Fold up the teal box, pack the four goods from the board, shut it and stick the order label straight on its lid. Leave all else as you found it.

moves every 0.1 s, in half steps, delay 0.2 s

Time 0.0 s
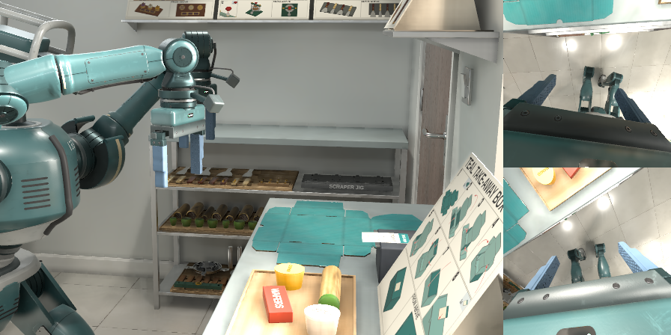C512 R474563537500600501458501409110e404521512 L476560616500600501458501409110e455520687

hold
R500494500 L500494500
R500480500e500482500 L500480500e500482500
R499464502e500464500 L500464500e500464500
R499454502e500456500 L500454500e500456500
R500454500e501456503 L500454500e498456499
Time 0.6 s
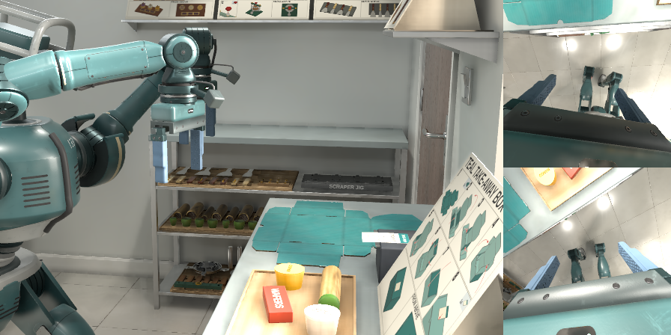C512 R475560537500600501458501409110e404519512 L476556616500600500458500409110e455519686

R501458498e500458500 L500458500e500458500
R500470500e500462496 L500470500e501462503
R500488500 L500488500
hold
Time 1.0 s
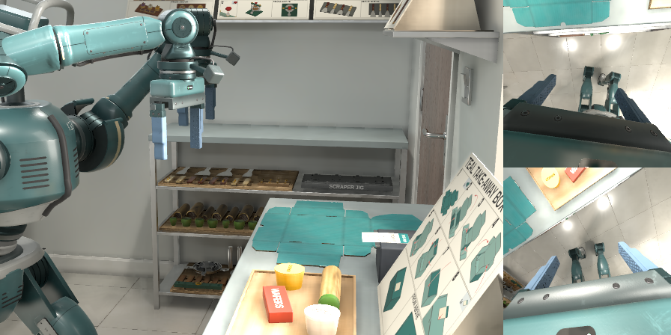C512 R475550537500600501458501409110e404510512 L476547616500600500458501409110e455509686

hold
hold
hold
hold
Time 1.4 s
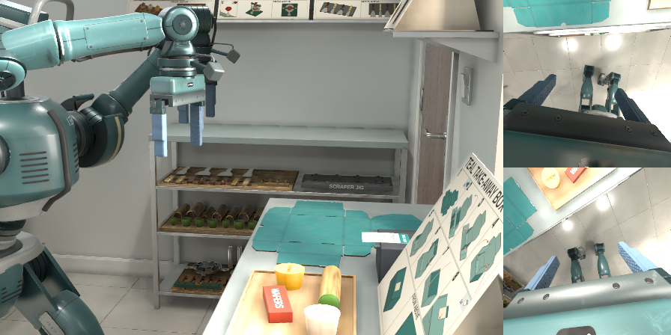C512 R475550537500600501458501409110e404507512 L476546616500600501458501409110e455507687

B503503505
B509509513
B516517522
B521523530
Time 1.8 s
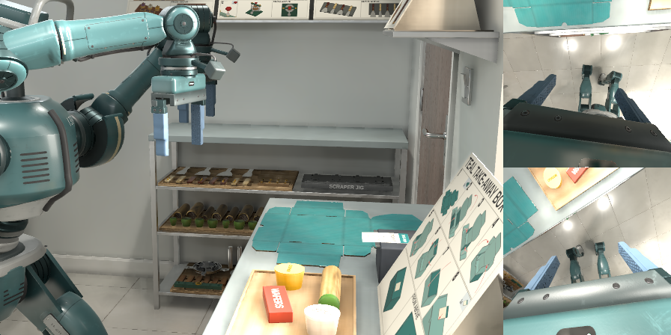C512 R476549538500600501459501409110e405507512 L476546617500600501459501409110e455507687

B526528538
B530531543
B532534547
B532535548
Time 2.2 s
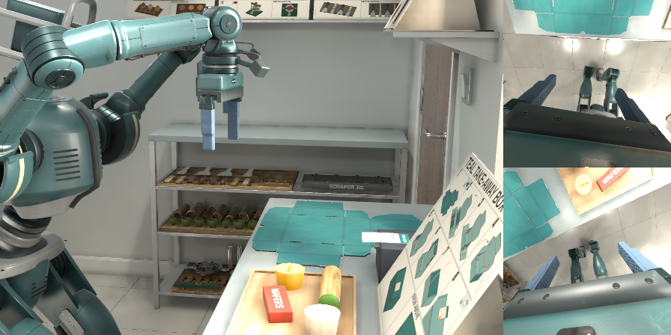C512 R496549555500600501468501405110e425507520 L488546634500600501469501405110e459507699

B532535548
B530533545
B528531542
B524526536
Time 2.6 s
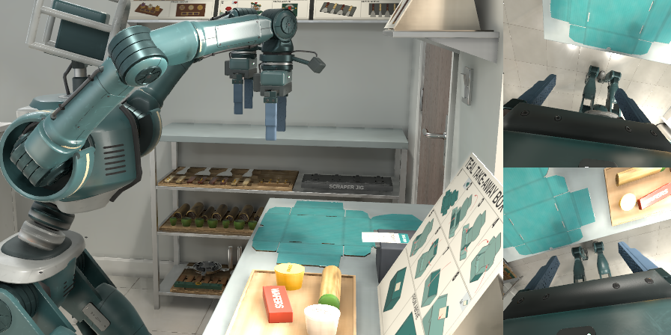C512 R522549583500600501482501402110e456507538 L503546659500600500483500401110e464507719

B520521530
B515515521
B509509512
hold
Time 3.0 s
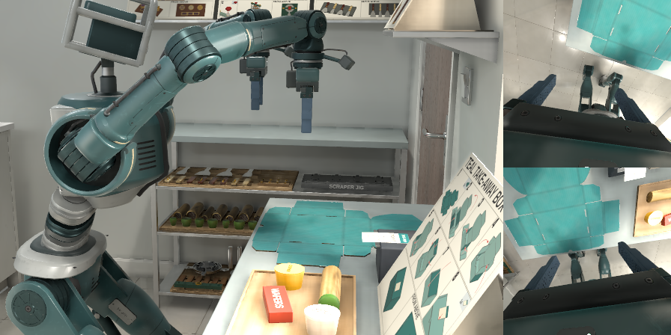C512 R537549604500600501493501400110e479507554 L510546679500600500493500400110e465507736

hold
hold
hold
hold
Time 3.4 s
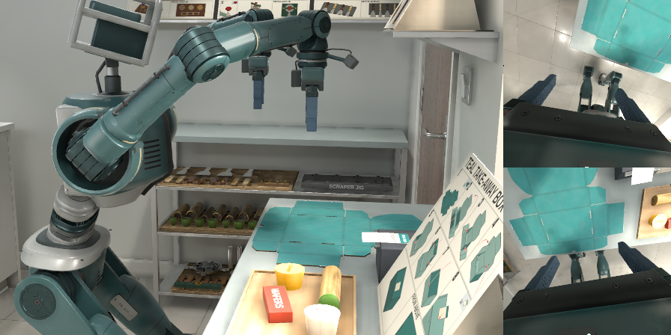C512 R539549607500600501494501400110e483507558 L511546681500600501495501400110e466507739

hold
L504502500499502497500
L513504497498504495500
L522506496498506490500
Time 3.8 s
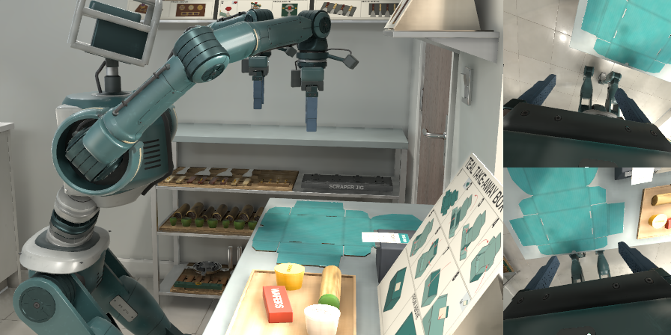C512 R539549607500600501494501400110e483507558 L511546681500600501495501400110e466507739

L533508497498508486500
L543512495497512480500
L553512493497516476500
L562510493498520472500e505508503
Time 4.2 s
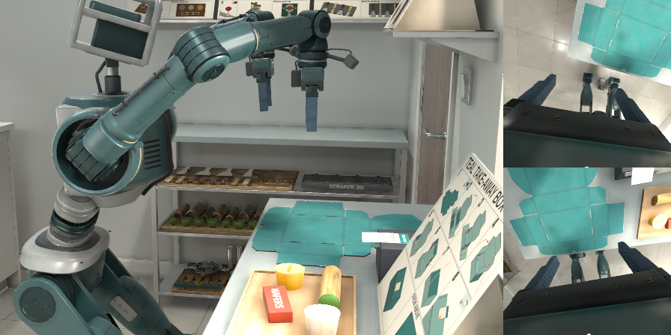C512 R539549607500600501494501400110e483507558 L517548680509600499489500401110e467508739

L570508491498524468500e507508504
L576506487499528462500e510514507
L581502485502534456500e511518510
L584494484506538454500e511518510
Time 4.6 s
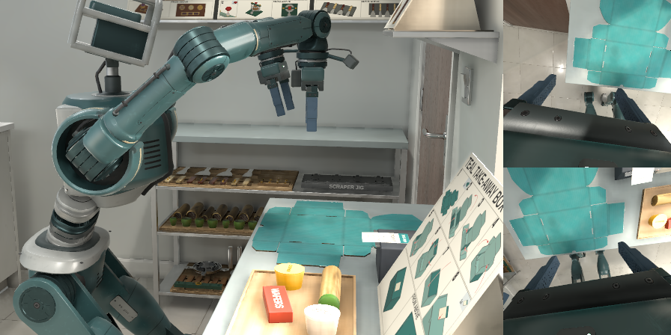C512 R539549607500600501494501400110e483507558 L531550678531595494473503404110e469510740

L586488481508542448500e511520510
L584480476511546443500
L579474468517550439500
L568466463521552437500
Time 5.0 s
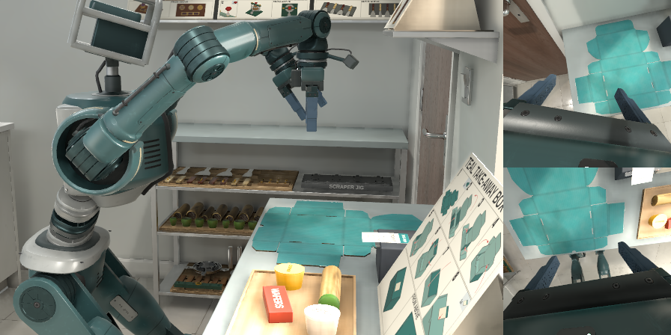C512 R539549607500600501494501400110e483507558 L550549675560579485449522417110e471514742

L556462457525554432500
L541458451532558429500
L522456444535560426500
L503456437540562422500
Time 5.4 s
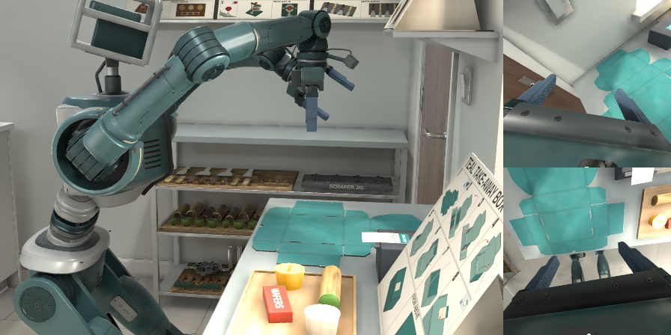C512 R539549607500600501494501400110e483507558 L564541666581548467442563448110e474519744

L483460431543560419500
L466462431548560414500
L450468430553562408500
L439478435555562405500
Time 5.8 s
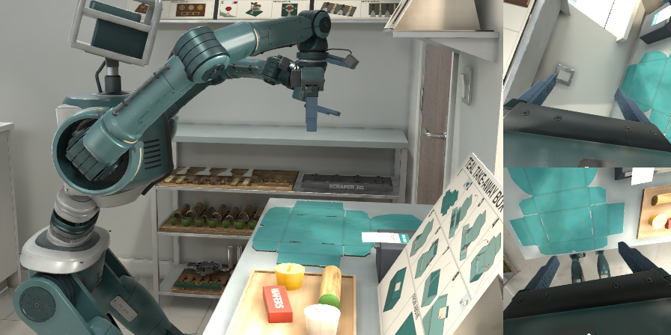C512 R539549607500600501494501400110e483507558 L563532651577515438479598497110e476525746

L429492441558560399500
L424508450560558396500
L428524461560558396500
L434540475561560397500e509490487
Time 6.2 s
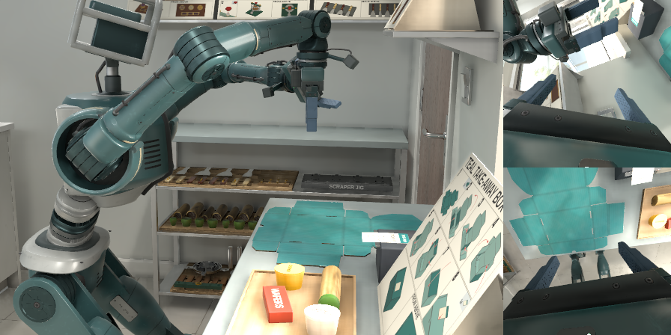C512 R539549607500600501494501400110e483507558 L549529637545502411557576531110e478528746

L443556493560560400500e508484484
L455566509560560405500
L469572527559560411500
L481574542559560420500
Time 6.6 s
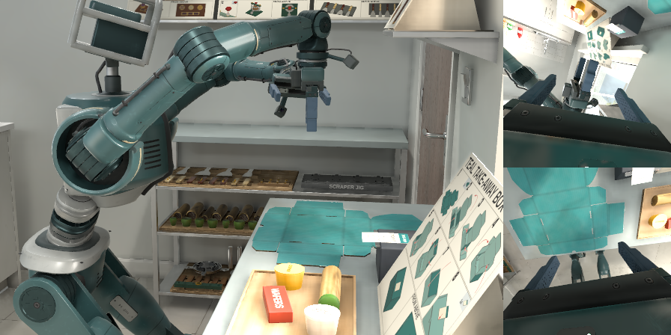C512 R539549607500600501494501400110e483507558 L536539633511526404599499511110e480526744

L494572555558558431500
L504568567558556440500
L510560577558554448500
L515546581555550458500
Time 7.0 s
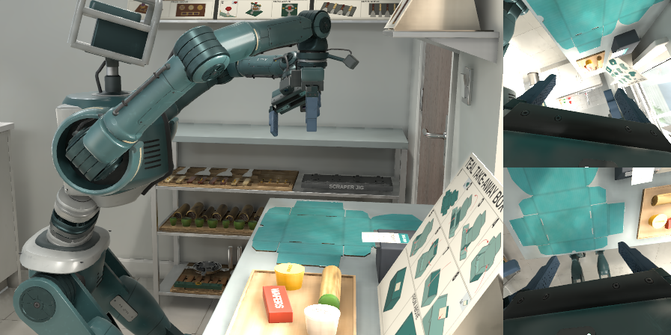C512 R539549607500600501494501400110e483507558 L533555644496565424576452456110e482524740

L518536583553548466500
L519526582549542473500
L518516579546538481500
L515508573540532487500
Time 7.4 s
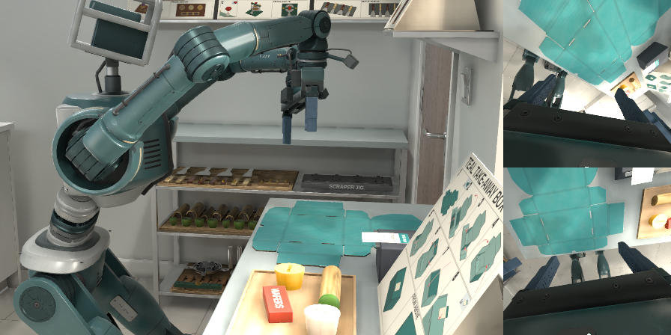C512 R539549607500600501494501400110e483507558 L536564662497591458537462415110e483521737

L513502563534526490500
L512498556530522493500
L510496543525516495500
L506496532519512498500e505500496
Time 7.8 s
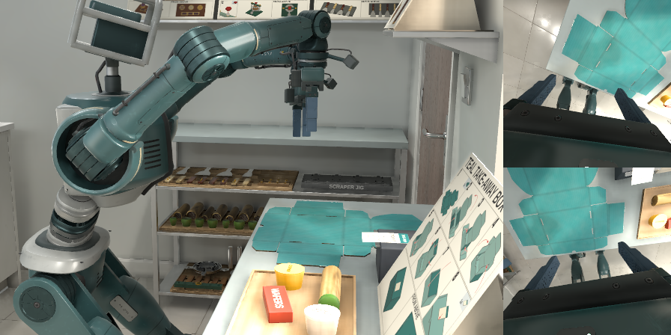C512 R539549607500600501494501400110e483507558 L539566678499599486512486402110e483519735

L503496524513508500500e504504497
L503500513507504499500
hold
L500500500
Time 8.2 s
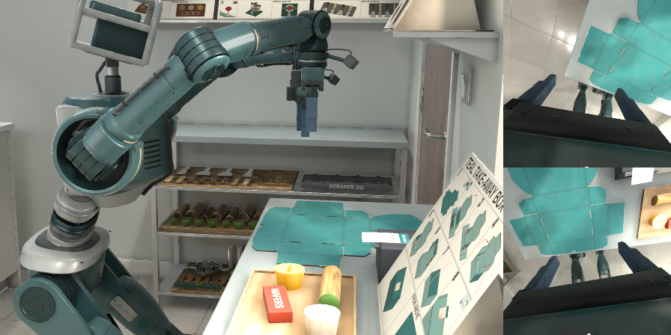C512 R539549607500600501494501400110e483507558 L540565684500600499504499400110e484518734

hold
hold
R516538481503502499460 L531532484497504501460
R535576462504504500460 L563566469493510501460
R547592452504504500460 L576580465493510501460
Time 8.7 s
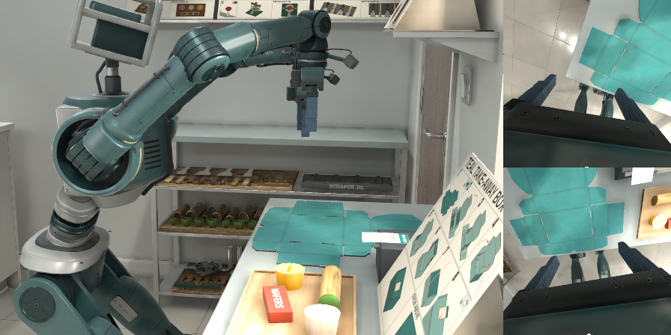C512 R539550607500600501494501400110e483507558 L541565684500600499503499400110e484518734

R543592455504504500460e518540469 L575578466494510499460
R539588459505504498460e516540472 L572574465494510499460
R540588457505504498460e517544475 L572576465494510499460
R541588456505504498460e518548478 L571574466494510499460
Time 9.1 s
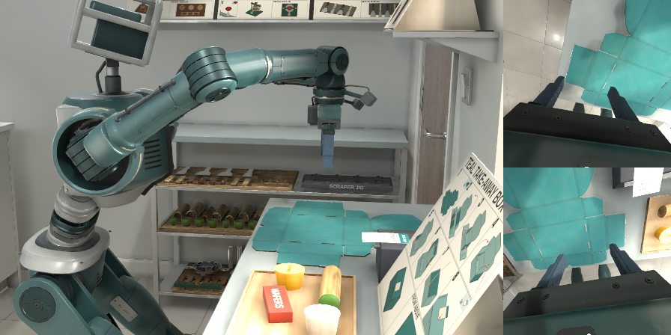C512 R547568598500600504491504401081e487516550 L555580678499600495496495400082e495526725

R542586456505504498460e518548482 L566568471494510499460
R539582459504504500466 L555556476494508499465
R534574464504504500500 L541542481494506499500
R529564470 L524524488
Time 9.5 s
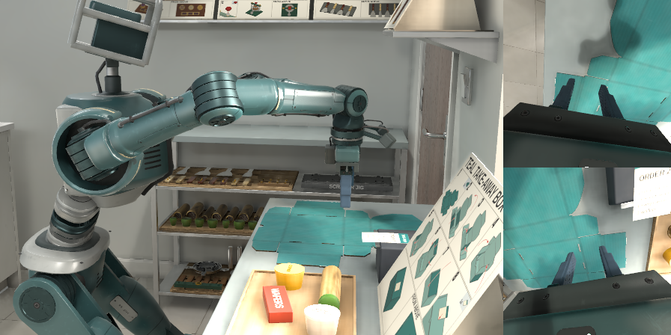C512 R557589587501600509487509401040e491526545 L572598670498600490487490401041e505538711

R523550476503502499500 L509508496
R512526486
hold
hold
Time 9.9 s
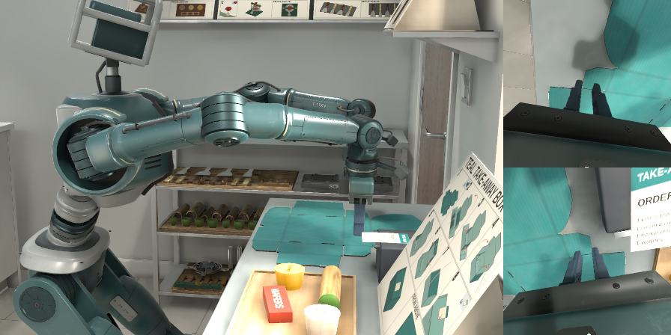C512 R563602581501599511485511402020e494536545 L576603668498599488485488402020e508544704

hold
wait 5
R499530502 L499530497
R498560504 L497558496
R499562502 L497558496
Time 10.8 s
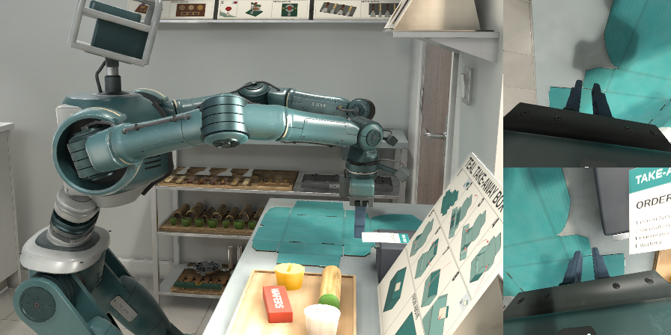C512 R563603581501599511485511402020e494536544 L576602668498599488485488402020e508544704

R499542502 L499540497
R497520501 L498520499
hold
hold
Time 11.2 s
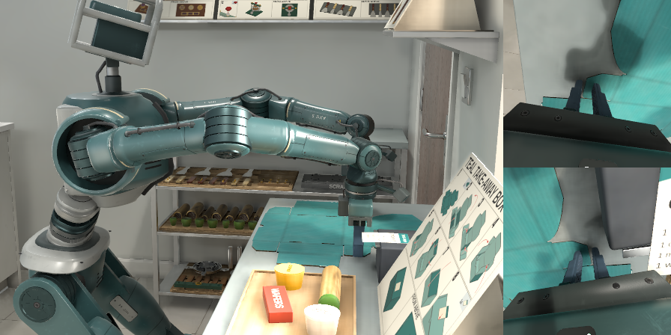C512 R563614581501599511485511402020e495542544 L576613667498599488485488402020e509549705

R500506500
R500508500
Re499498502
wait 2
R502504510 L498502490
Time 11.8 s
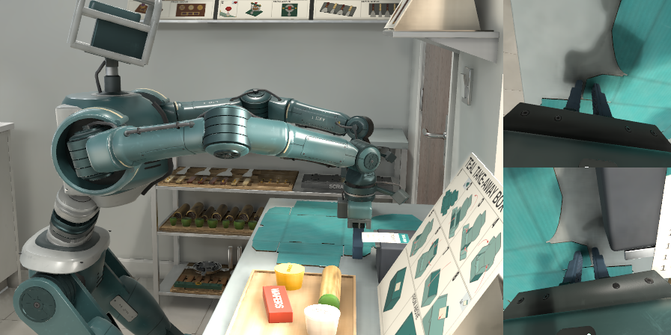C512 R563614581502599511485511402020e495542544 L576614667499599488485488402019e509549705

R503502517 L496500482
R503498517 L497498483
R502494510 L499494493500500500500
R501486507 L499486493
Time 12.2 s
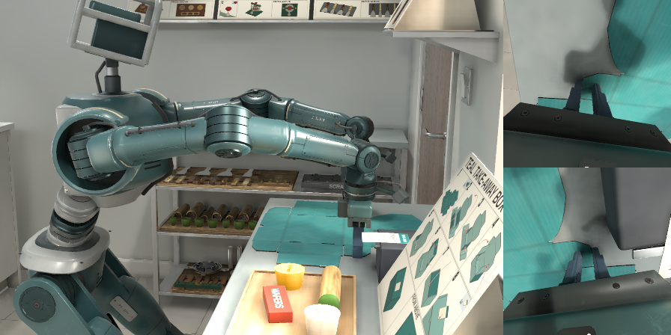C512 R563614583501599511485511402021e496541545 L575614665498599489485489402021e509549704

R500476509 L498474490
R503460517501500498500 L497460483
R504448527 L496450473
R506450541 L494450459500502500500
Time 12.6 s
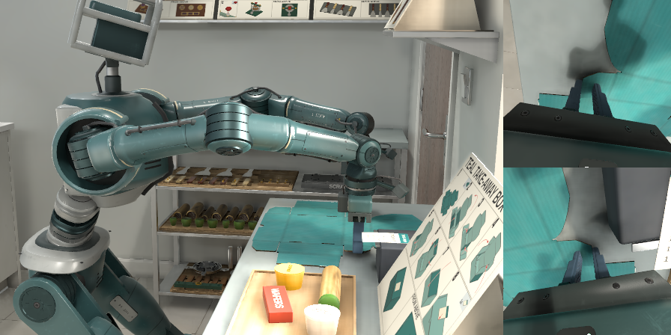C512 R563611584501599510485510402021e496540546 L575610665498599490486489402021e509547704

R508458547 L494458454500500500500
R508468551507500499500 L492468449493500501500e499482475
R509480554514500498500 L491480446486500502500
R509498554521500497500 L491496444479500503500
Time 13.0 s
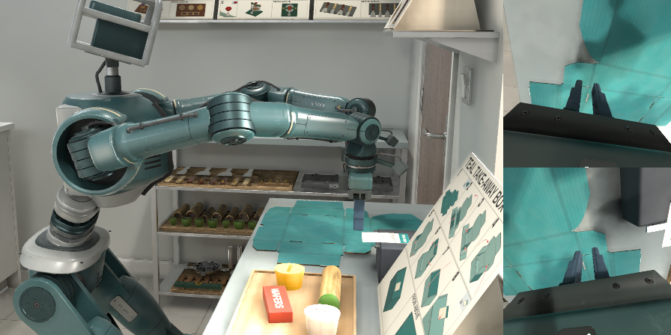C512 R564601593502599511485512402020e497536551 L574600656498599489485488402020e509543699

R509514556527500496500e504516500 L492512444473500504500
R509526549530500495500 L493526452470500505500
R505536543532500494500 L494536459468500506500
R504546527532500494500 L497544474468500506500
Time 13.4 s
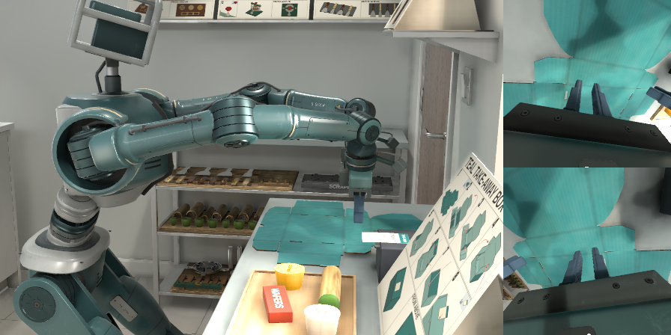C512 R566601605504596528486529405020e498538553 L572600644496596472485472405020e509544697

R504548513529500497500 L500546487471500503500
R502532505517500497500 L499530497481498502500
L498510499
hold
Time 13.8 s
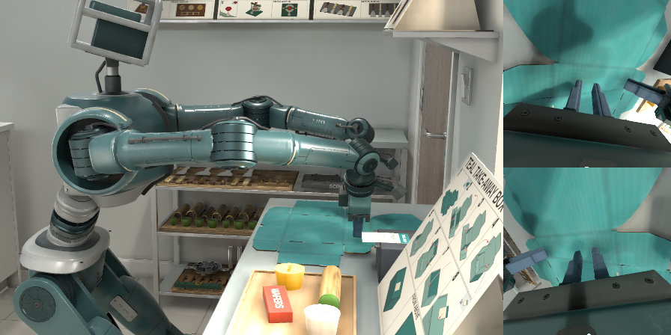C512 R567610610507588547486548413020e498548548 L572609639493588453487452413020e510554701

hold
hold
hold
R494484459483500503500 L506482541519502498500
R486468417466500505500 L512468582537502494500
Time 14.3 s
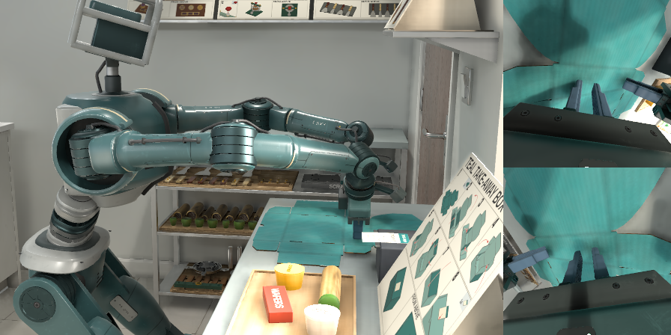C512 R567611610508587549487550414020e498549547 L571610639493586450487450414020e510555702

R483472401461500507500 L515474598539500493500
R484490404461500507500e488462494 L515492595538500495500
R489498416466500505500e490468497 L514500583534500495500
R490498432473500504500 L510498568527500496500
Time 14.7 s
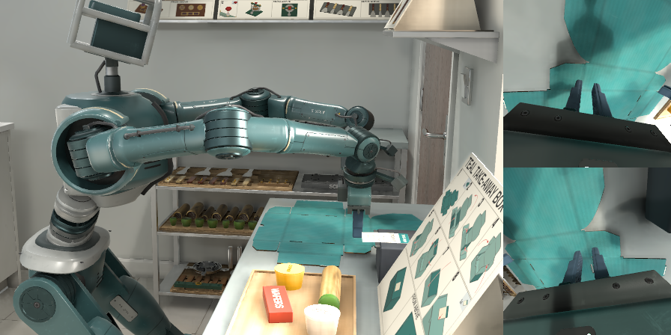C512 R564606593504596527486528405020e496542544 L574605656496596473485472405020e509548704

R494498463485500503500 L505498538514500498500
R499500488
L500502500
hold
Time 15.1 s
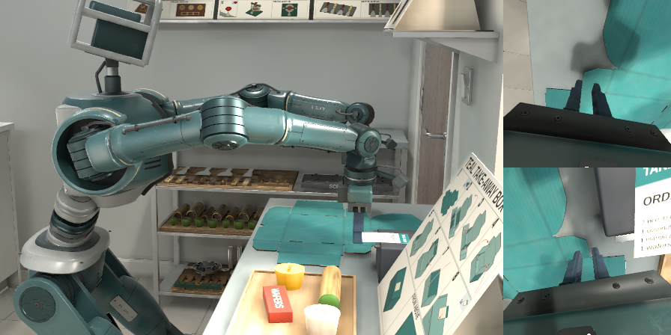C512 R562606581502599512485512402020e494537544 L576605667498599488485488402020e508545705

hold
hold
hold
R499502502 L499502497
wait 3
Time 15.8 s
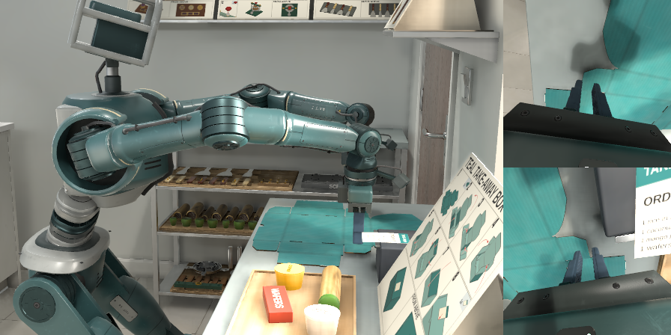C512 R562606581502599511485511402020e494537544 L576605667498599488485488402020e508545705

R503522504 L500522500e498500499
R504544505 L499542502e502512501
R503544504 L501542503
R501528503 L502530501
R501514507 L500514496
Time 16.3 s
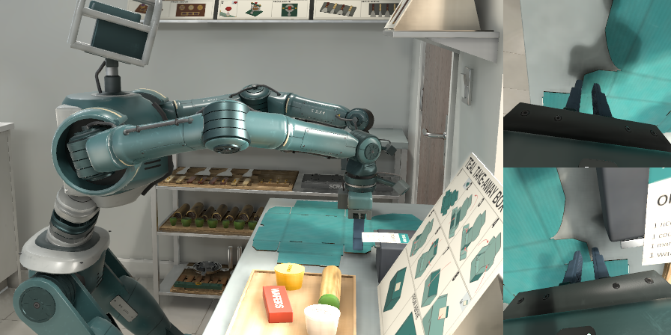C512 R563611582501599511485511402020e495540544 L575610667498599488485488402020e509546705

R502504510 L498504490
R503504513 L497504487
R503504515 L498504486
hold
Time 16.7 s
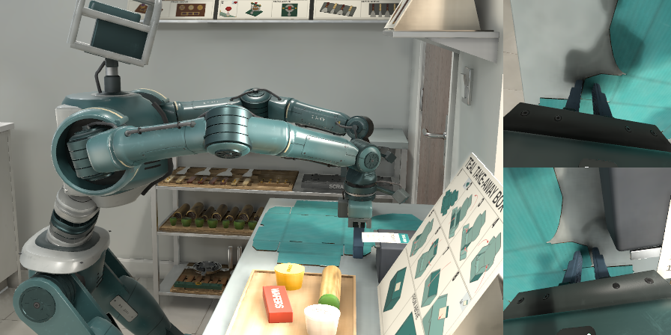C512 R563614582502599511485511402020e496542545 L576614667498599489485488402020e509548704

hold
hold
R502504510 L498502490
R501502512 L497502487
R501500512503500499500 L498500486
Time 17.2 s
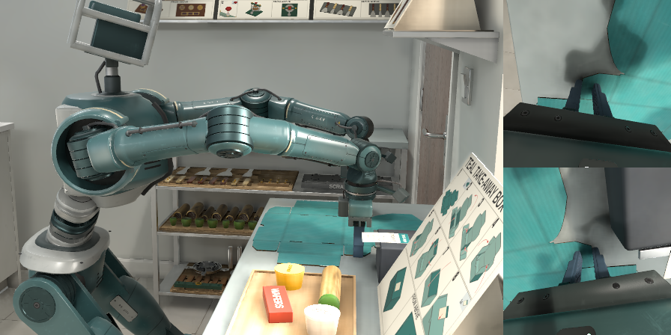C512 R563614584501599510485511402021e496542546 L575614666498599489485489402021e509548704

R501496512 L498496486
R503488513 L498486486
R502476514 L497476485
R502460523 L496462478
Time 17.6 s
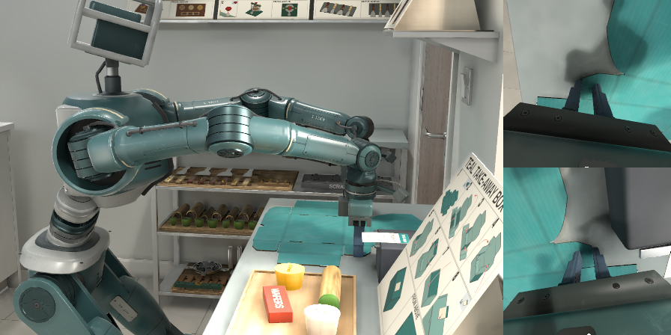C512 R563614584501599510484510402022e496541547 L575613666498599490485490402022e509548704

R503450533 L494452468498502499500
R504452545503500499500 L491452455
R507460553 L491462446
R508474560510498498500 L490476441489502504500
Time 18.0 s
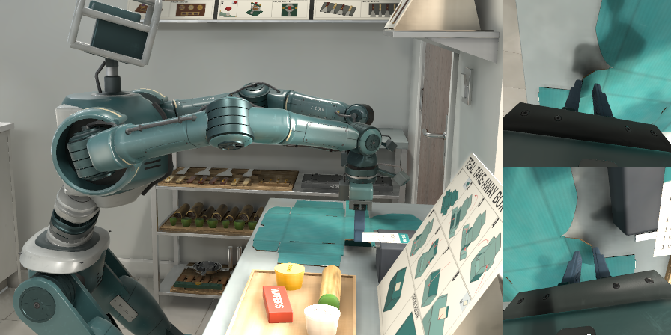C512 R564606586502600510484510402022e496538548 L575605664499600490485490402022e509544703

R509490563519498498500 L489488438482500504500
R509506563525500499500e506512510 L489506438477500506500
R509524558529500497500 L490522441472500506500
R508542551531498496500 L491538451470500507500
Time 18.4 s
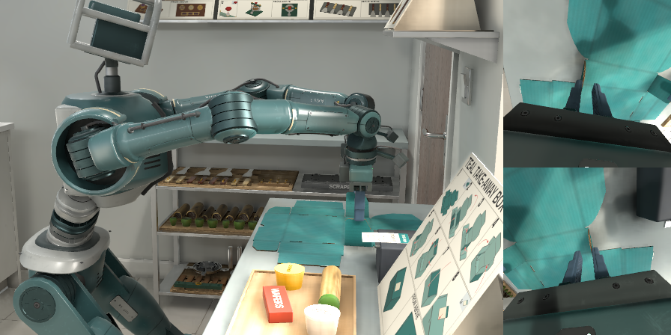C512 R566598599503598518485518403020e498536554 L573597651498598482485482403020e509542698

R507556539530498498500 L493552461469500509500
R506552528531500496500 L498550472468500506500
R502544514530500495500 L497542487471500503500
R500528504518500496500 L499528497483500503500
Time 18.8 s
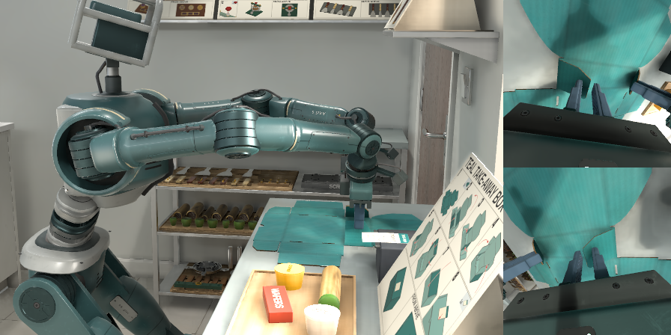C512 R567606609506592539486540409020e499543552 L571606640493591460486460410020e510549699

R502512501
hold
L501502498500500500500
R501500498 L500496500
